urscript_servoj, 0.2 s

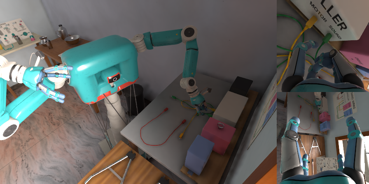R joints 50 69 18 121 -62 91 -92, 339 -260 501, 38 76 -53, 92 -37 12, 126, tips 0 -73 123, 72 0 123, 0 72 123, -72 0 123. L joints 90 66 -121 106 38 -45 -72, 543 377 70, 58 16 -80, 77 22 61, 0, tips 0 -16 99, 22 0 123, 0 15 75, -21 0 123. Torso joints 457. Base. Camera 884 -272 834, -65 38 -65, 57 81 -10
servoj([0.8794, 1.2050, 0.3150, 2.1036, -1.0798, 1.5812, -1.6086]) # right
rq_move(0) # right
set_thumb([0.000, -0.073, 0.123]) # right
set_index([0.072, 0.000, 0.123]) # right
set_middle([0.000, 0.072, 0.123]) # right
set_ring([-0.072, 0.000, 0.123]) # right
servoj([1.5739, 1.1535, -2.1041, 1.8470, 0.6674, -0.7784, -1.2565]) # left
rq_move(255) # left
set_thumb([0.000, -0.016, 0.099]) # left
set_index([0.022, 0.000, 0.123]) # left
set_middle([0.000, 0.015, 0.075]) # left
set_ring([-0.021, 0.000, 0.123]) # left
set_torso([0.457])
set_base([0.000, 0.000, 0.0000])

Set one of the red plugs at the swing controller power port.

servoj([1.5990, 1.1369, -2.0649, 1.9785, 0.7057, -0.9866, -1.1117]) # left
set_thumb([0.000, -0.024, 0.085]) # left
set_middle([0.000, 0.017, 0.079]) # left
set_ring([-0.022, 0.000, 0.123]) # left
set_base([0.000, 0.000, 0.0004])
